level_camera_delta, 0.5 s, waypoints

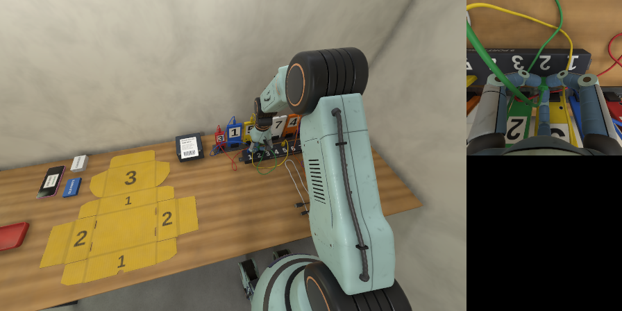R 119 679 521, 0 100 0, -96 0 28, 10, tips 0 -14 133, 10 6 133, -12 7 133. Base. Camera 1509, 0 82 58, 100 0 0

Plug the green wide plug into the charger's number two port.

R500506501500500500503t500522483i472485471m528484472 B500500500
